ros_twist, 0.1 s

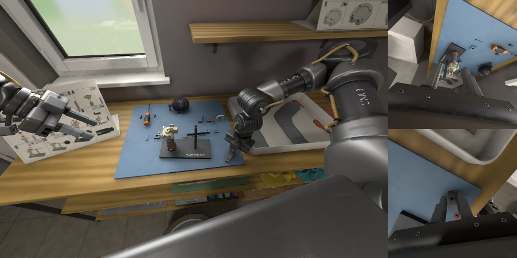R 376 -293 856, 0 0 -100, -85 -52 0, 25. L 461 213 1096, 1 -56 -83, 100 0 1, 46. Base. Head -16 50. Camera 125 -21 1398, 62 -18 -76, -28 -96 0

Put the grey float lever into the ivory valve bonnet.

right_twist: {linear: {x: 0.000, y: 0.001, z: -0.022}, angular: {x: 0.00, y: 0.00, z: 0.00}}
right_gripper: {position: 0.025}
left_twist: {linear: {x: 0.000, y: 0.000, z: 0.000}, angular: {x: 0.00, y: 0.00, z: 0.00}}
left_gripper: {position: 0.046}
cmd_vel: {linear: {x: 0.000, y: 0.000}, angular: {z: 0.00}}
head: {pan: 0.00, tilt: 0.00}
